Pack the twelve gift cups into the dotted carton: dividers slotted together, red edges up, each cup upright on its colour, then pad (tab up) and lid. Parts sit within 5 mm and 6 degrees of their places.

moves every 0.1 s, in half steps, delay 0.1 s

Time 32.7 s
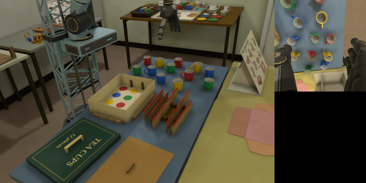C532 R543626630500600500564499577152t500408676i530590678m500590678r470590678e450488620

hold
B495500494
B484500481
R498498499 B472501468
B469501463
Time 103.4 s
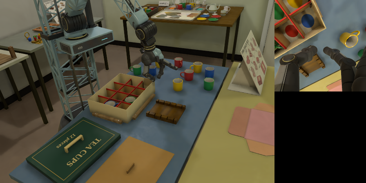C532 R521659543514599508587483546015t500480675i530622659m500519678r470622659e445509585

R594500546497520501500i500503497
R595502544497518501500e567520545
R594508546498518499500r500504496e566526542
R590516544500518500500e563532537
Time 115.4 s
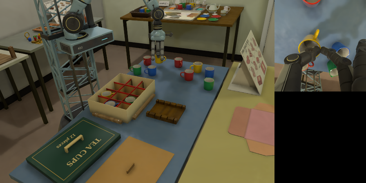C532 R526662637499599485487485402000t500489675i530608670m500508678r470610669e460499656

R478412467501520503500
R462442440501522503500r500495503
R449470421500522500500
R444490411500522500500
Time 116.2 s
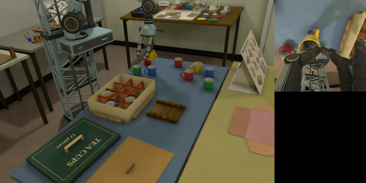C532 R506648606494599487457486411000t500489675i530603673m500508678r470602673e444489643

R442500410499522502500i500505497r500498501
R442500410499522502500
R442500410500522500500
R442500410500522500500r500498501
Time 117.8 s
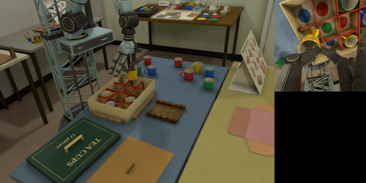C532 R477655560489599490425485435000t500489675i530608670m500508678r470599675e445493621

R502548501
R500552500499500502500
R498554499
R502554501497502501500
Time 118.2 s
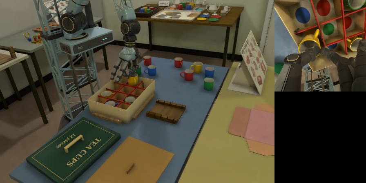C532 R477667560487599490425484436000t500489675i530608670m500508678r470599675e454499617

R500544500
R500532500t500515492m500475487r500499500
R500518500t500505498m500492497
R500508500t500499500m500501500r500501500
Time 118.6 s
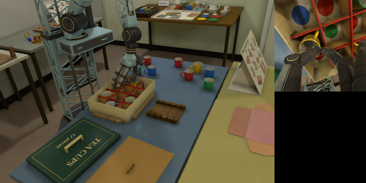C532 R477674560487599489425483436000t500488675i530608670m500508678r470598675e459504615

Rr500501500
hold
Rt500499499m500500499
Rt500497499m500503499
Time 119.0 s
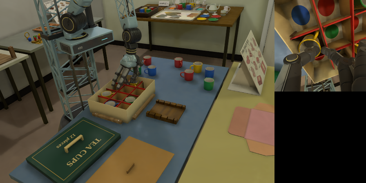C532 R477675560487599489425483436001t500486676i530608670m500511678r470599675e459504615

hold
hold
Rt500500501m500502500
R500496500t500497501i500505497m500505501r500507496
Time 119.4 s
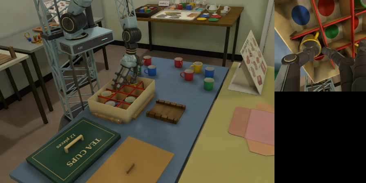C532 R477674560487599489425483436005t500484675i530608670m500513677r470599675e459504615

R500480500t500496501i500511492m500507501r500514491
R502460505t500496500r500515491
R515440518t500497500i500506495m500503500r500514490e463464534
R533432533i500505495r500512490
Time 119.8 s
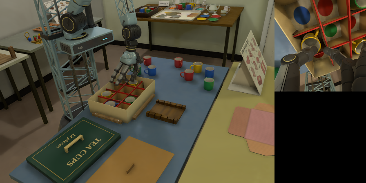C532 R478667561487599489425483436016t500480676i530617664m500519678r470615665e454499619

R556450551i500505496m500499500r500509492
R574476568i500506495r500506495
R584494576
R583498578i500506495
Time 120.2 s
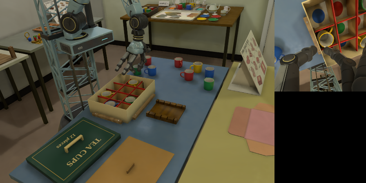C532 R493660575487598489425483437016t500480676i530620661m500518678r470624657e455497631

R581500577
R581502577503502499500
R583502578
R582502575501500498500r500501499
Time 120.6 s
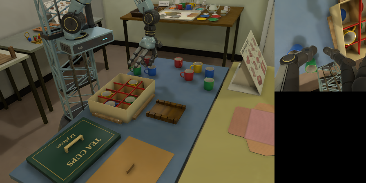C532 R510660592487599489424483437015t500480676i530624657m500518678r470624657e461500640

R582500575
R581500577
R581500577e527522531
R581500577501502498500
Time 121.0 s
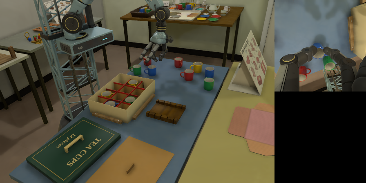C532 R528660609487599489424483437015t500480676i530624657m500518678r470625657e467505649

R582500575
R581502577
R582508575
R577518571
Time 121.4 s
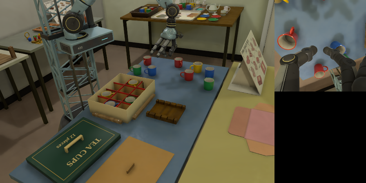C532 R546660625487599489423483438015t500480676i530624657m500518678r470625656e475512657

R564532560
R544540543
R522526521
hold
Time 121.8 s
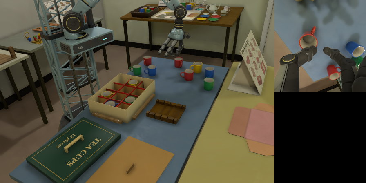C532 R556667635487599489424483438015t500480676i530624657m500518678r470625656e482520662

R499498497
hold
R500500500501500498500
hold
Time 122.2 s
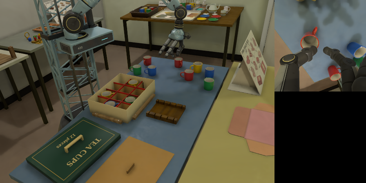C532 R556667635488599490423484438015t500480676i530624657m500518678r470625656e481520662

R501514498m500499500
R501536496503500499500t500504499i500499501m500494498r500497502
R501546496t500501500i500500499m500499500r500499500
R501540498t500503499i500499500m500497499r500500501
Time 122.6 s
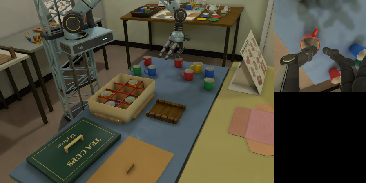C532 R556673634489599491423485438011t500481675i530624658m500515677r470623658e484523661

R502526501t500508497i500497502m500489496r500498502
R500514500t500502501i500503497m500499501r500501499
Rt500502501m500503502r500501499
R498500499t500501500m500498500r500501499
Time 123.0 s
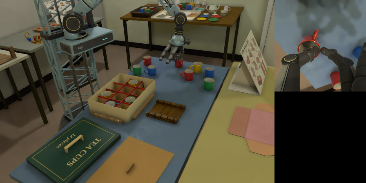C532 R556677634489599491423486438005t500484675i530619662m500513677r470623657e486525661

Rt500512495i500502498m500481492r500497503
Rt500520490i500497502m500469483r500494505
Rt500501500i500505495m500500501r500501499
Rt500508497i500505496m500489495r500498502
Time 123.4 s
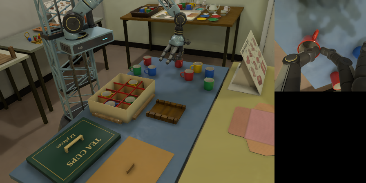C532 R556677634489599491423486438000t500487674i530615665m500508676r470620660e486525661

Rt500516492i500503498m500476487r500494504
R500486500t500520490i500497502m500471483r500492506
R500466500t500520490i500493505m500471483r500492506
R498438499i500493505m500472484r500492505
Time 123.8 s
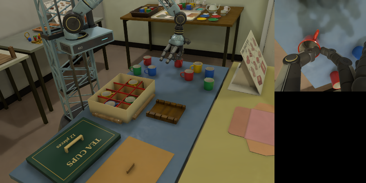C532 R557674634489599491423486438000t500488674i530614666m500507676r470614665e484524661

R498412499i500492505r500492505
R493400491i500492505r500492505
R484404480i500492505r500492504
R469428455i500493504r500492504
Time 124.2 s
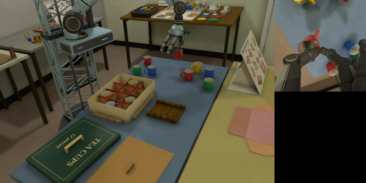C532 R555654632489599491423486437000t500488674i530605671m500507676r470604671e475513660

R452456432r500493504
R442480418502498501500
R439494413i500497501r500496503
R439500413
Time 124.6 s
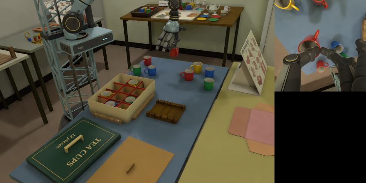C532 R544649616490599491424487437000t500488674i530600674m500507676r470597675e467505652

R439500413i500497501r500497501
R437500414i500496502e477482456
R437500414e478484454
R439500413e478486459
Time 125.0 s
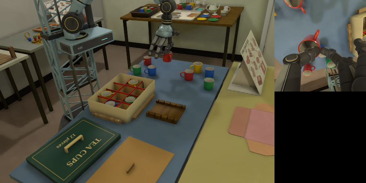C532 R530649597489599492424486437000t500488674i530596676m500507676r470594676e463501643

R439500413e480488459
R439500415499498502500
R439498415
R439500415
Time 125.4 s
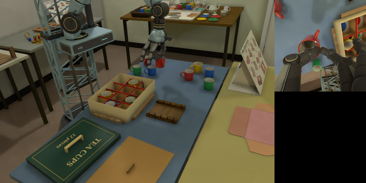C532 R517649579489599491425486436000t500488674i530595677m500507676r470594676e458499633

R439500413
R439500413
R439500415
R439500415
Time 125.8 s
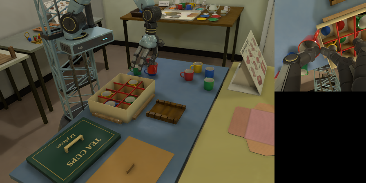C532 R504649560489599491425486436000t500488674i530595677m500507676r470594676e455498624

R439498413
R439502413
R439506415498498499500
R446516424
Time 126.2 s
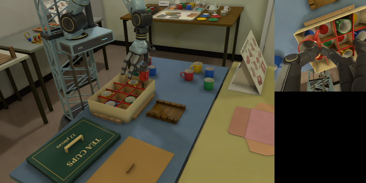C532 R491650541489599491425486435000t500488674i530595677m500507676r470594676e452499614

R455526440
R473526463
R489512483
hold
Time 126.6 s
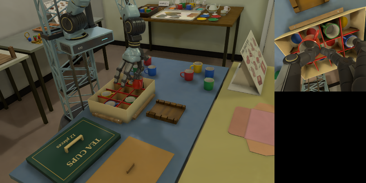C532 R485654532489599491425486435000t500488674i530595677m500507676r470594676e452501607

R499498502500500500500
hold
hold
R501510498
R499528496
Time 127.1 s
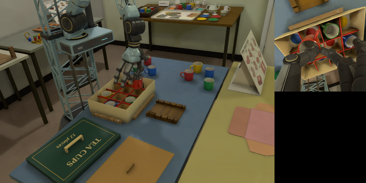C532 R485654532489599491425486435000t500488674i530595677m500507676r470594676e452502606

R499542496
R499548497
R500554500500502500500
R500558500
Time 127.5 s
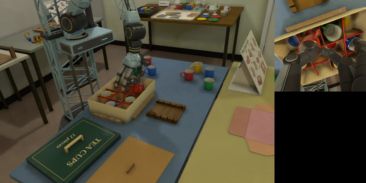C532 R484664531489599491425486435000t500488674i530595677m500507676r470594676e457507602

R499552502
R499538502t500519491m500473485
R500522500t500509496m500486494
R500512500t500499500m500499500
